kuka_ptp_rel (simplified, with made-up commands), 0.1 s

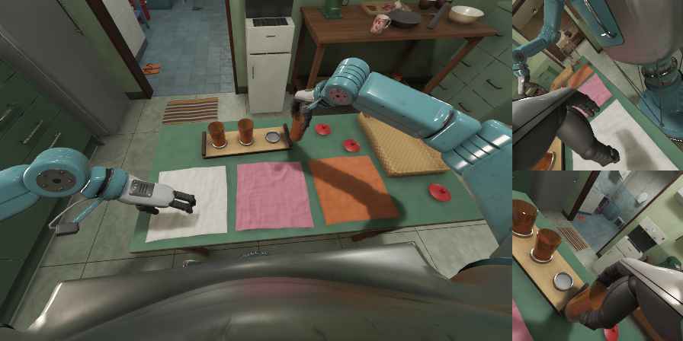R joints 67 45 -65 104 46 -69 44, 562 -196 933, 0 0 -100, 98 20 0, 50, tips 15 12 124, 22 76 126, 4 79 126. L joints 43 74 -56 135 90 -56 -40, 298 200 903, 1 0 -100, 0 100 0, 75, tips 15 -1 124, 21 -91 125, 4 -92 125. Torso joints 306. Base. Camera 136 -7 1345, 51 -5 -86, -10 -100 0

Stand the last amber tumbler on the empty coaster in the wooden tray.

R: PTP_REL {A1 0.51, A2 -2.28, A3 -0.21, A4 -2.38, A5 -0.17, A6 0.45, A7 -0.91}
R: GRIP(34.8)
L: PTP_REL {A1 0.01, A2 -0.02, A3 0.00, A4 0.03, A5 -0.05, A6 -0.02, A7 0.06}
L: GRIP(75.3)
